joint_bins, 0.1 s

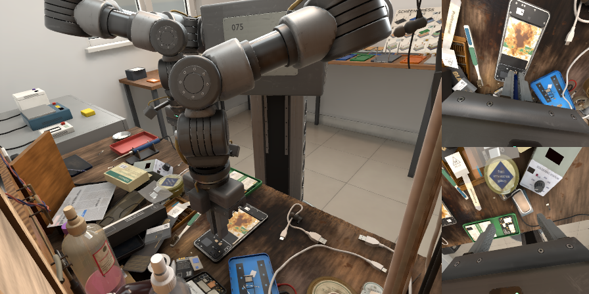R joints 108 19 -108 135 -70 4 48, 371 -140 92, 0 0 -100, -41 -91 0, 88. L joints 98 -2 -112 69 -72 15 142, 579 26 44, 0 -1 -100, 34 94 -1, 8. Torso joints 624. Base. Camera 912 215 425, -80 -39 -47, -38 92 -11

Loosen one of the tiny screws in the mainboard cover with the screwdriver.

128 128 128 128 128 128 128 204 131 127 122 130 134 132 90 0 128 128 128 128
